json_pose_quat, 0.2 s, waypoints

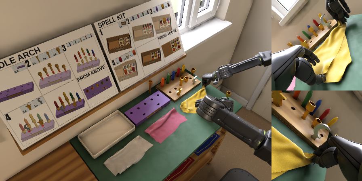R 627 -148 30, 0 0 -100, 100 0 0, 0, tips 12 38 104, 18 43 106, 3 41 107, -11 38 102, -24 40 92. L 525 12 21, 25 0 -97, -97 0 -25, 35, tips 12 -16 105, 18 -63 105, 3 -64 106, -11 -64 102, -23 -66 92. Base. Camera 120 905 1091, 53 -45 -72, -65 -76 0
{"right": {"position": [0.627, -0.148, 0.030], "rotation": [0.001, -0.708, -0.706, -0.001], "gripper": 0.000, "thumb": [0.012, 0.038, 0.104], "index": [0.018, 0.043, 0.106], "middle": [0.003, 0.041, 0.107], "ring": [-0.011, 0.038, 0.102], "little": [-0.024, 0.040, 0.092]}, "left": {"position": [0.525, 0.012, 0.021], "rotation": [0.089, -0.700, 0.703, -0.088], "gripper": 0.035, "thumb": [0.012, -0.016, 0.105], "index": [0.018, -0.063, 0.105], "middle": [0.003, -0.064, 0.106], "ring": [-0.011, -0.064, 0.102], "little": [-0.023, -0.066, 0.092]}, "base": [0.000, 0.000, 0.000]}

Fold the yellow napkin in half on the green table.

{"right": {"thumb": [0.019, 0.075, 0.077], "index": [0.014, 0.018, 0.092], "middle": [0.006, 0.025, 0.097], "little": [-0.023, 0.040, 0.092]}, "left": {"position": [0.531, 0.011, 0.020], "rotation": [0.089, -0.700, 0.703, -0.089], "thumb": [0.012, -0.015, 0.105], "index": [0.018, -0.063, 0.106], "little": [-0.023, -0.065, 0.092]}}
